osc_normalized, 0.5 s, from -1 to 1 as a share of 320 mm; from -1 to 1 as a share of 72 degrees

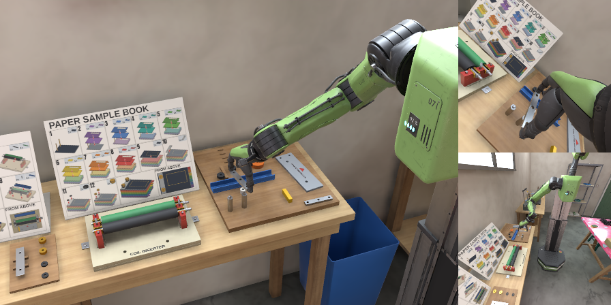R 307 -460 135, 1 -6 -100, 23 -97 6, 60, tips 16 -5 124, 15 96 125, 6 46 63, -10 43 55. Base. Camera 699 624 1052, -26 -77 -58, -95 32 -1

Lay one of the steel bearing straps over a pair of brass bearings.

[0.082, -0.034, -0.014, 0.019, 0.001, -0.157, 0.06, -0.004, -0.002, 0.002, 0.000, 0.000, 0.000, 0.000, 0.000, 0.000, 0.000, 0.000, 0.000, 0.000, 0.000, 0.000]
